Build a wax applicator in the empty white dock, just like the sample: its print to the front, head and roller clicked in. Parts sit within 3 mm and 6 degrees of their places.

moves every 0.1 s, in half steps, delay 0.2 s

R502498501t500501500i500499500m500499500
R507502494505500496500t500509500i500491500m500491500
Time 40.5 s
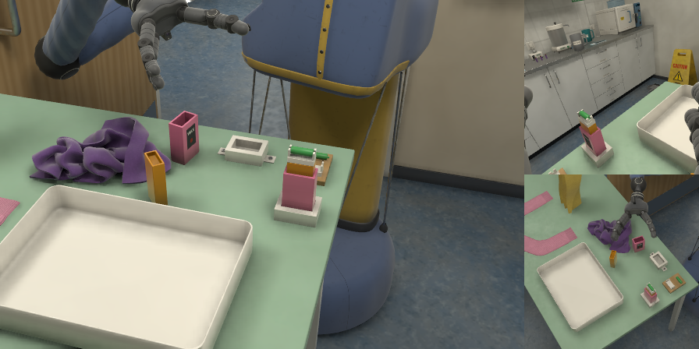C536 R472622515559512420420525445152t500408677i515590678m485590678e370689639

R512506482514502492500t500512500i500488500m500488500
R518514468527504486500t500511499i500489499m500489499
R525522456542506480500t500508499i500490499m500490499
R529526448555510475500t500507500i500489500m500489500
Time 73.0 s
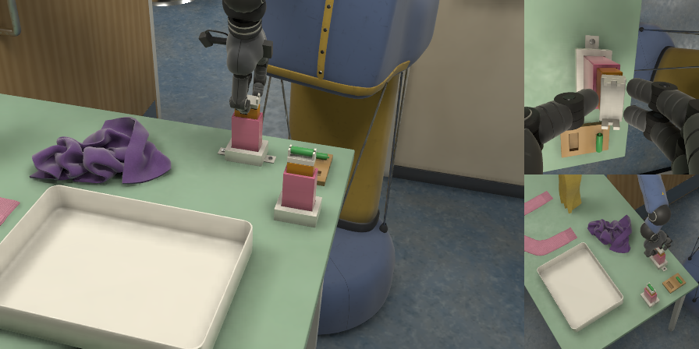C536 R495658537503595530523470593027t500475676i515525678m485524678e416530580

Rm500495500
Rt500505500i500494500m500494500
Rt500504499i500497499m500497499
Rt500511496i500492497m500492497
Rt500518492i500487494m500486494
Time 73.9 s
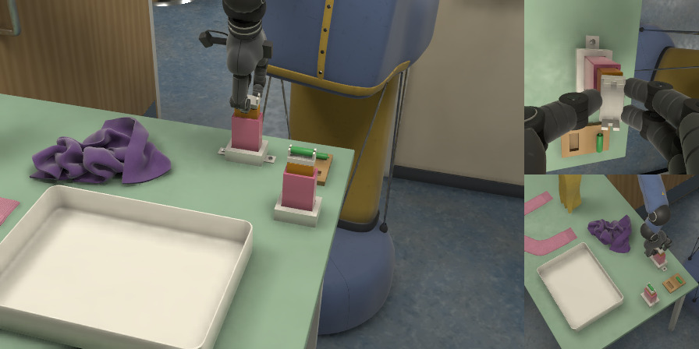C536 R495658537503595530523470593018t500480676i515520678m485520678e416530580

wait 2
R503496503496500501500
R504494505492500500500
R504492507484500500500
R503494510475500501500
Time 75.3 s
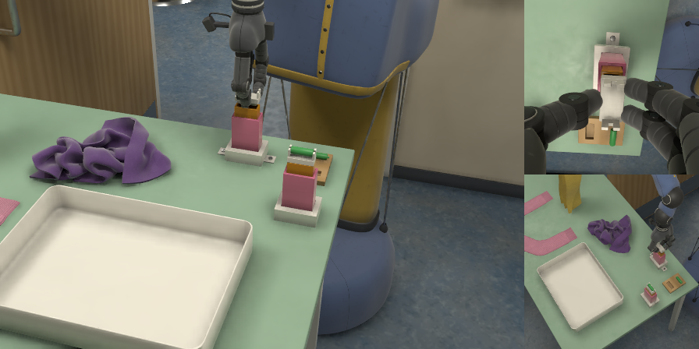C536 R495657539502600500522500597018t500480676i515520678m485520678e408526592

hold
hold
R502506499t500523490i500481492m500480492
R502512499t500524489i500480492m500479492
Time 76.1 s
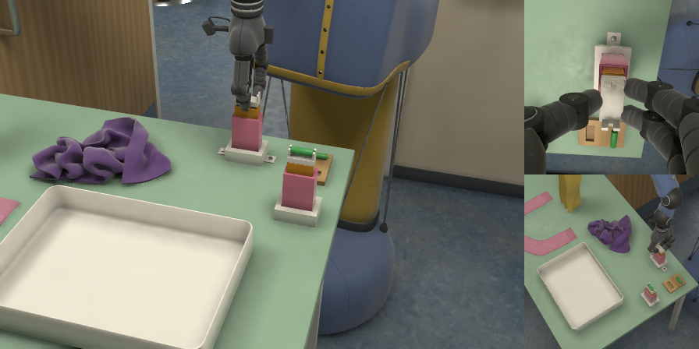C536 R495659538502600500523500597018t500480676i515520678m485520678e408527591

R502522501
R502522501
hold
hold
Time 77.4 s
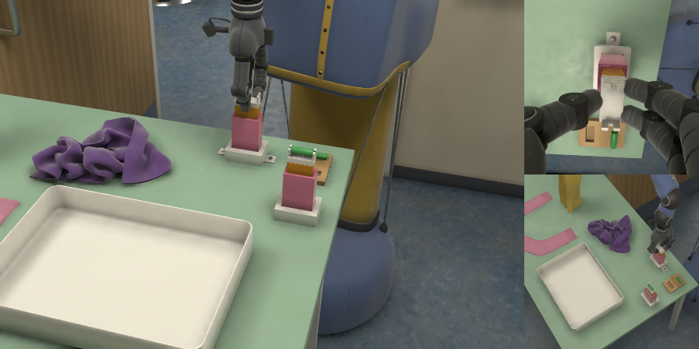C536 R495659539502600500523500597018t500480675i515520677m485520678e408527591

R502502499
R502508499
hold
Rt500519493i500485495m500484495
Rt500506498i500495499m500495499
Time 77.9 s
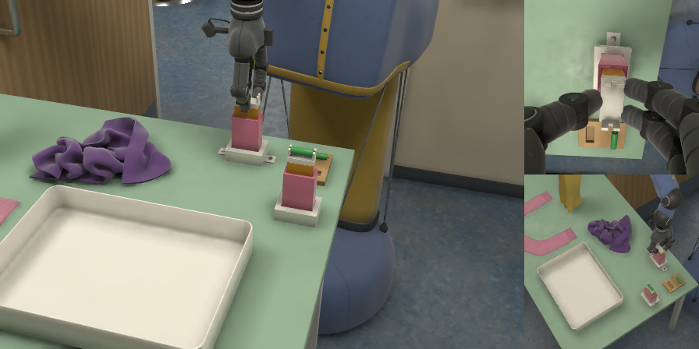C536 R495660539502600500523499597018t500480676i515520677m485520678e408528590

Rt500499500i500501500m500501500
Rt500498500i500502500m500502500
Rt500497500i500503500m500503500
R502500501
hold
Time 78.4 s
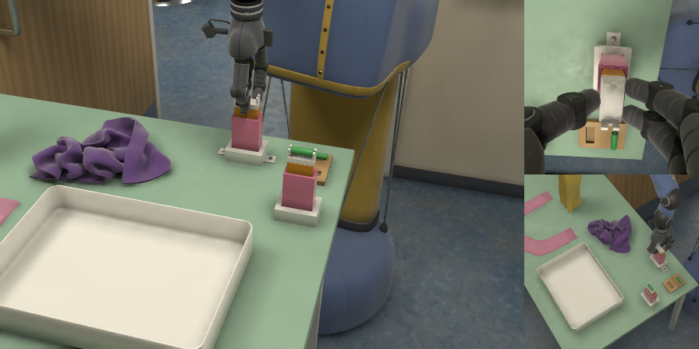C536 R495660539502600500523500597022t500477676i515522678m485522678e408528590

hold
R502496501m500501500
R502482501t500499500i500501500
R504464501
R514440498e511470524
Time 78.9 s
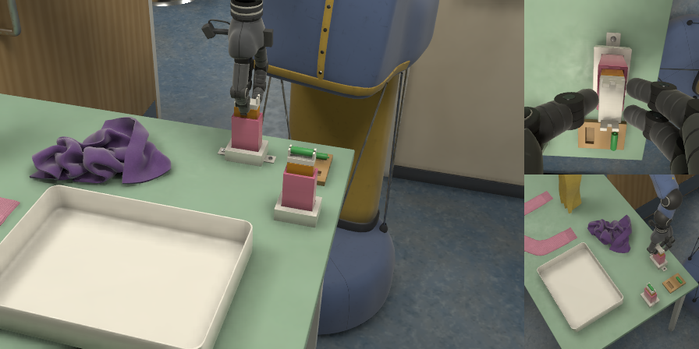C536 R495660539502600500523500597026t500475676i515524678m485524678e408528590

R532428495e526462520
R566448490501500502500e548472487
R594480487e566488453
R608502485e576496438
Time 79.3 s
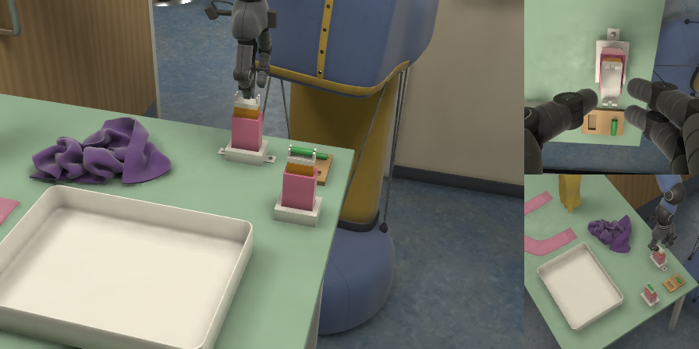C536 R498649538502600500523500597028t500474676i515525678m485524678e411521595

R606512486e578502435
R594534489500502500500e570518431
R578558491e561534427
R555582495e545548428
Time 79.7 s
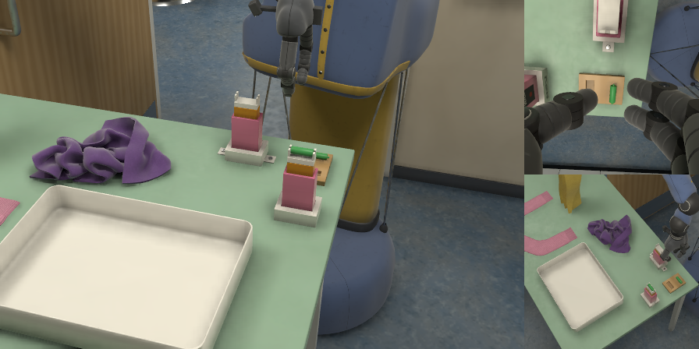C536 R519648535500600501523499597028t500474676i515525678m485524678e428519583

R534596497498500501500e531556431
R516596500e519560439
R504586501e508554452
R501566502e503542466
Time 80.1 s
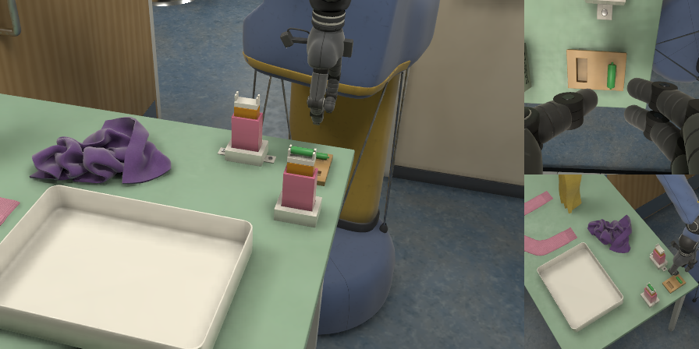C536 R532665533499600501524499597028t500474676i515525678m485524678e440528567

R501542504
R503516503
R501504502
hold
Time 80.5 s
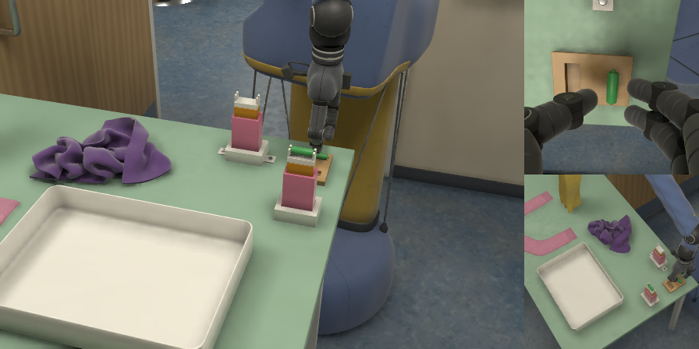C536 R532679533500600500524500597028t500474676i515525678m485524678e442536559

hold
R502512499i500499500m500499500
R502526499t500502501i500497500m500497500
R502530499t500502500i500498500m500497499
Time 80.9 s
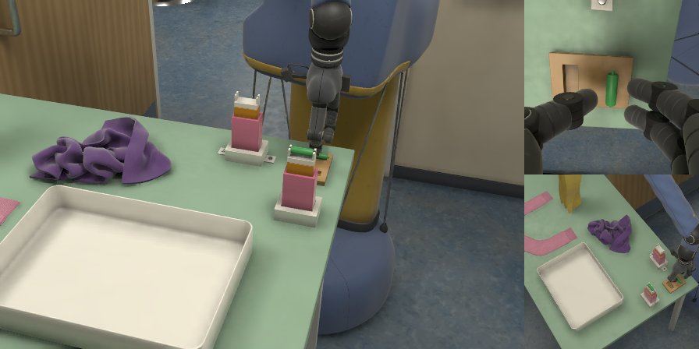C536 R532680534500600500524500597028t500474676i515525678m485524678e442537559

R502526501t500502500i500498500m500498500
R503516503t500502499i500498499m500497499
Rt500501500i500499500m500499500
Rm500501500
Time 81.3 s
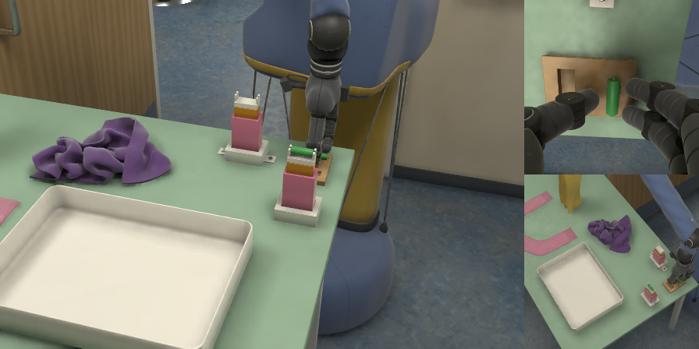C536 R532686533500600500524500597024t500476676i515523678m485522678e443541555

Rt500503500i500497500m500497500
Rt500504500i500496500m500496500
Rt500504500i500495500
Rt500504500i500496500m500496500
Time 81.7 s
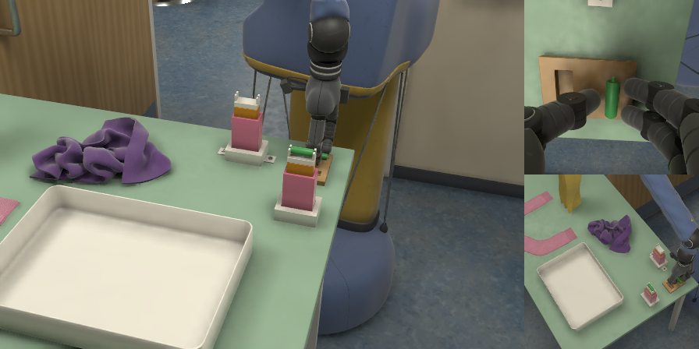C536 R532687534500600500524500597020t500478676i515520678m485520678e443542555

Rt500504500i500496500m500496500
Rt500504500i500495500m500496500
Rt500504500m500501500
R502500499t500501500i500499500m500499500
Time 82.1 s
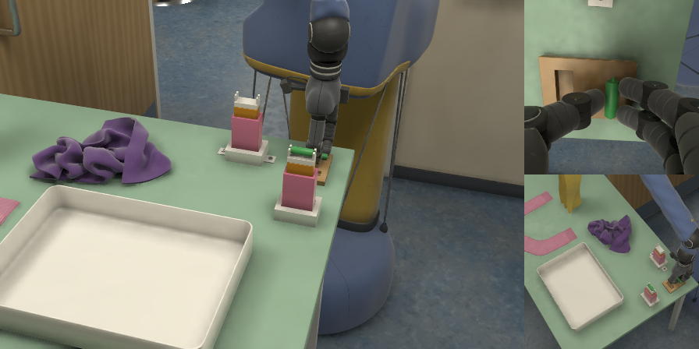C536 R532687534500600500524500597010t500483676i515516678m485516678e443542555

Rt500503499i500498499m500497499
Rt500505498i500495498m500494498
Rt500506497i500494497m500493497
Rt500507497i500493498m500493498
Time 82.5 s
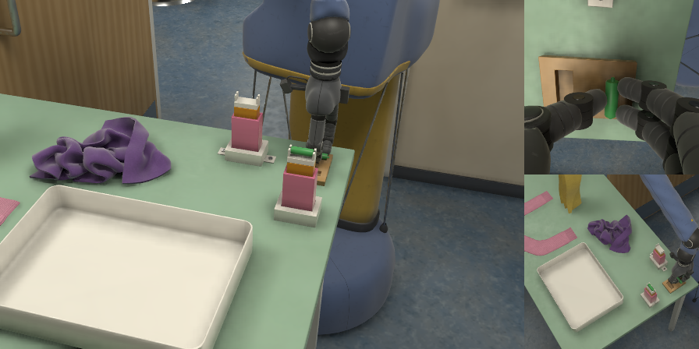C536 R532687534500600500524500597009t500484677i515515678m485516678e443542555

hold
Rt500504499i500496499m500496499
hold
R502496499
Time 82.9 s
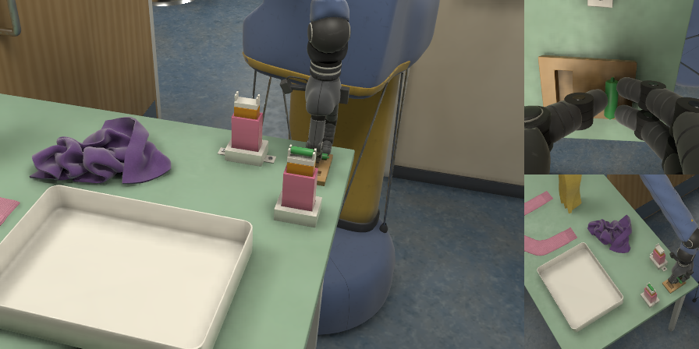C536 R532687534500600500524500597007t500484676i515514678m485514678e443542555

R502482499
R502464501
R502436501e492460531
R502412501e490444546
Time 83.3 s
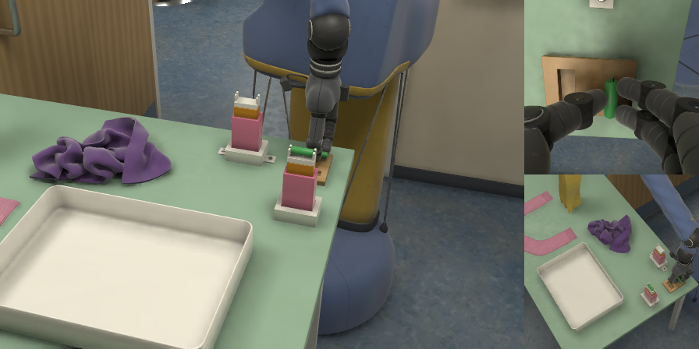C536 R532684533500600500524500597008t500484677i515514678m485514678e442541556

R502400501e486442554
R498394501e480444557
R482398503e469448562
R462406506e458454567
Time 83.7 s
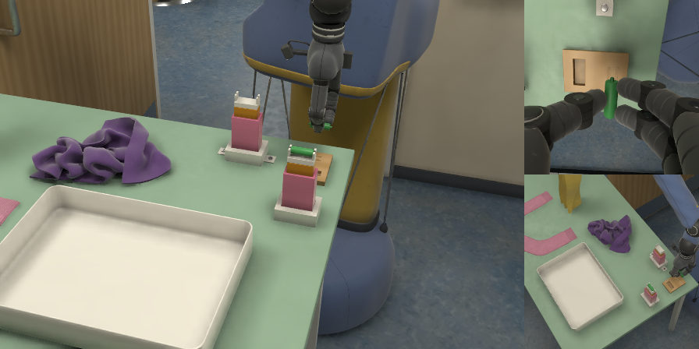C536 R532665534500600499524501597008t500484677i515514678m485514678e440530565

R436426509e440468570
R414448511e428480569
R402476514e422494563
R400492515e423504558
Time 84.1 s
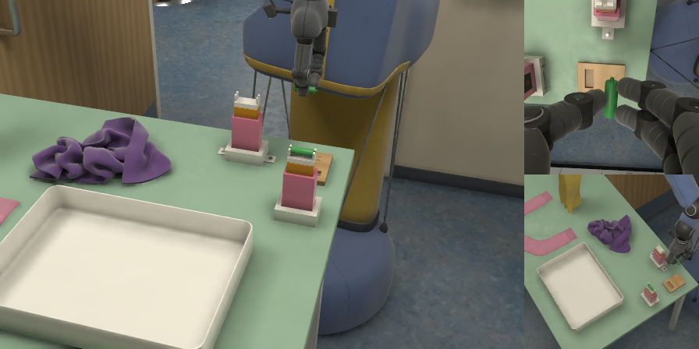C536 R520647535500600499524501597008t500484677i515514678m485514678e431519581

R407506515e431512550
R423516513e442516537
R456524508e466516511
R486528504e488516493
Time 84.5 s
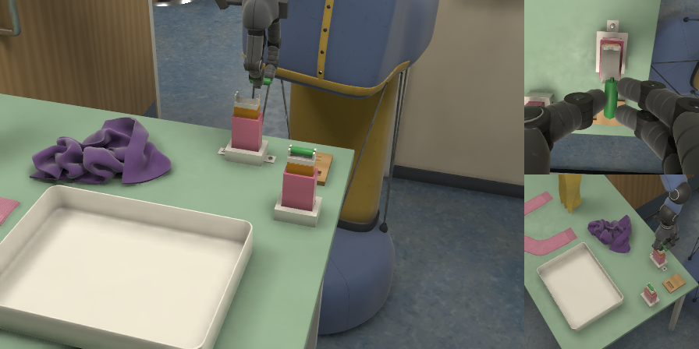C536 R499646538501600500524500597008t500484677i515514678m485514678e414519594

R502518499e499510490
R504504501e499504496
Re498502501
hold
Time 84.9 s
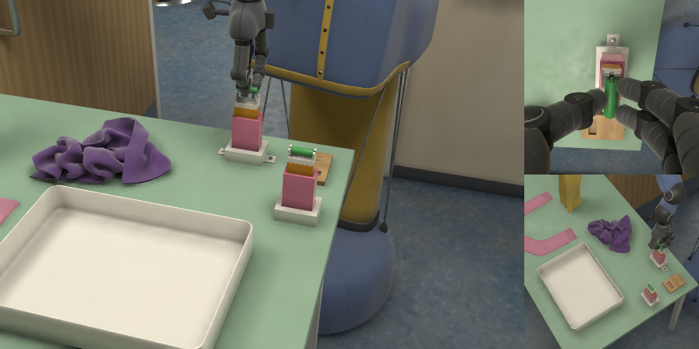C536 R495651539500600500524500597008t500484677i515514678m485514678e410522595

hold
R502502499
R500508500502498499500
R501510502
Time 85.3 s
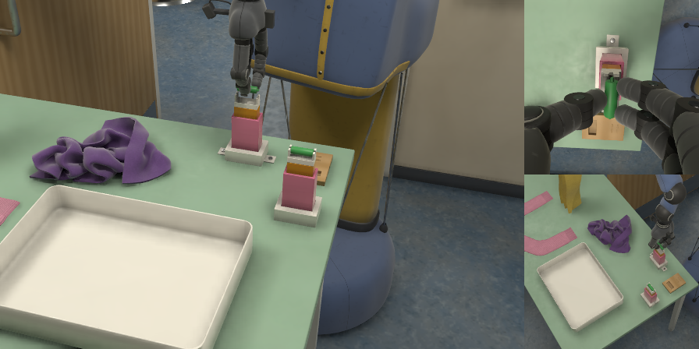C536 R495651539500600500524500597008t500484677i515514678m485514678e410522595

R502510501
R504510501
R502510501
hold
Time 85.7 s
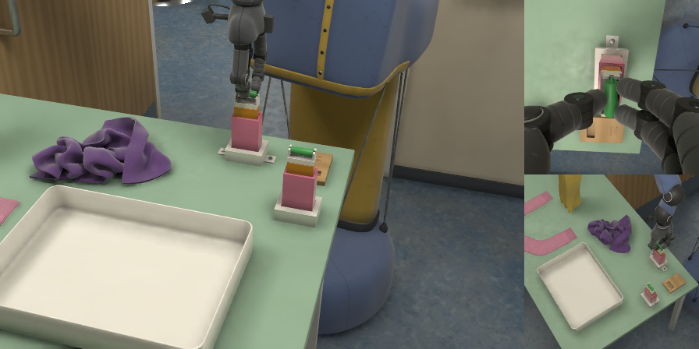C536 R494653539500600501523499597008t500484676i515514678m485514678e409524594

R502500501
hold
hold
hold
R502502501t500504498i500498499m500498499
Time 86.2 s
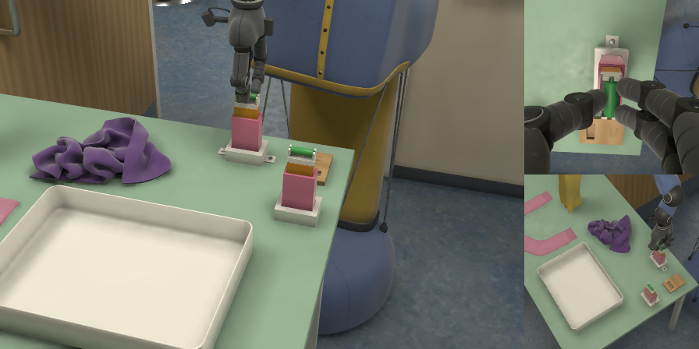C536 R494655539500600501523499597008t500484677i515514678m485514678e409524593

Rt500501500i500499500m500499500
Rt500499500i500501500m500501500
Rt500498500i500502500m500502500
hold
hold
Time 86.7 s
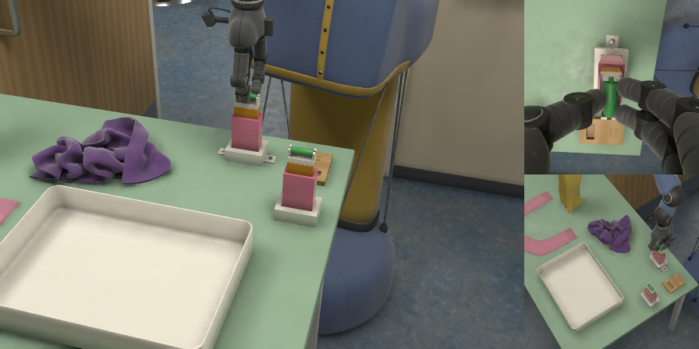C536 R494655539500600501523499597009t500483677i515514678m485514678e409525593

R502496499
R504484501498500501500
R507474502498498501500
R505480503i500501500m500501500
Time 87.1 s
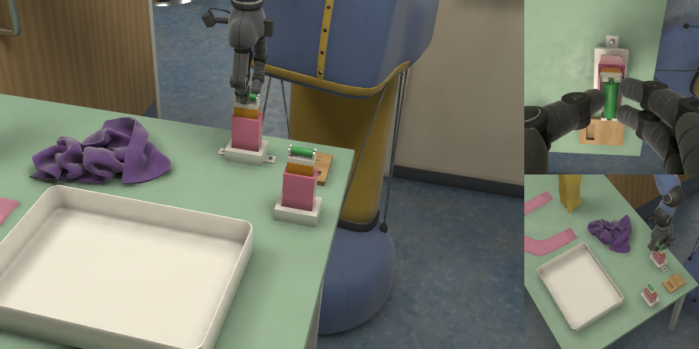C536 R494655539500600501523499597012t500482677i515516678m485516678e409525593

hold
hold
Rt500504500i500496500m500496500
Rt500505500
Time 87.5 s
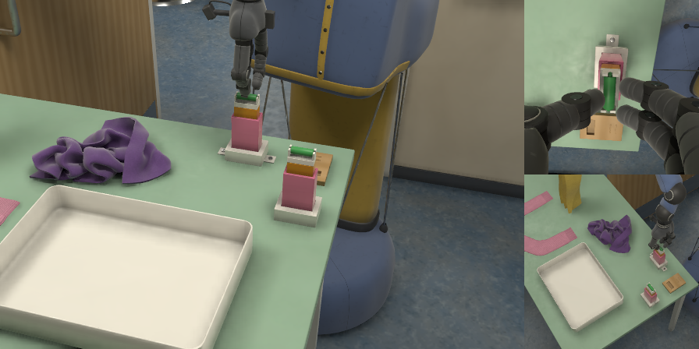C536 R495651539500600500522500597013t500482677i515517678m485516678e409523595

R504498501t500505500i500495500m500496500
Rt500505500i500495500m500496500
Rt500505500i500495500m500496500
Rt500505500i500495500m500496500
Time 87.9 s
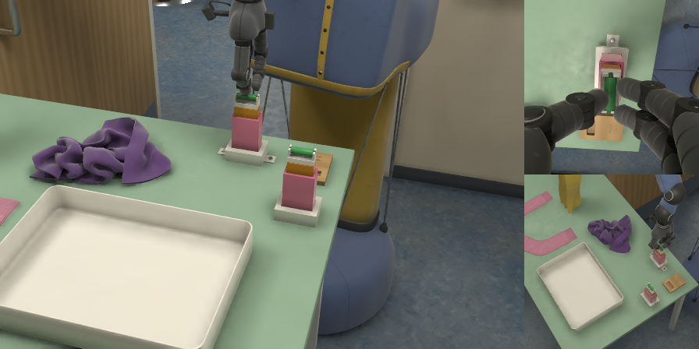C536 R495652539500600500522500597005t500486677i515513678m485513678e409523595

Rt500501500i500499500m500499500
R502504501t500503499i500497499m500498499e499500498
R502510501t500506497i500495498m500495498
R504512501t500507497i500494498m500494498
